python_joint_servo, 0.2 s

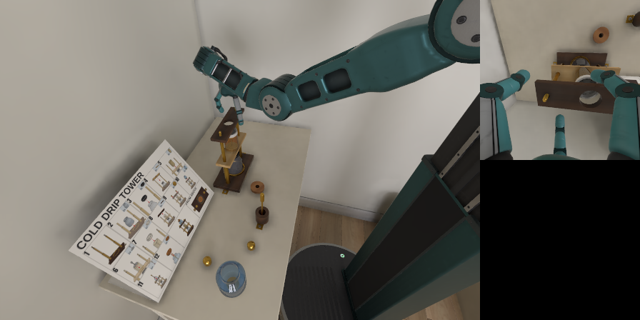R joints 38 47 58 -50 -103 -95, 434 -414 1012, -7 -14 -99, 70 70 -15, 110, tips 0 -63 153, 55 32 152, -55 32 153. Torso joints 768. Base. Camera 351 324 1474, 9 -71 -70, -100 -5 -7
arm.servo_j([0.670, 0.826, 1.004, -0.872, -1.796, -1.658])
arm.gripper.move(0.110)
arm.move_thumb(0.000, -0.063, 0.153)
arm.move_index(0.055, 0.032, 0.152)
arm.move_middle(-0.055, 0.032, 0.153)
torso.move(0.768)
base.move(0.000, 0.000, 0.000)

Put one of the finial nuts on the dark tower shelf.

arm.servo_j([0.670, 0.826, 1.005, -0.873, -1.796, -1.658])
arm.gripper.move(0.112)
arm.move_thumb(0.000, -0.064, 0.153)
arm.move_index(0.055, 0.033, 0.152)
arm.move_middle(-0.057, 0.033, 0.152)
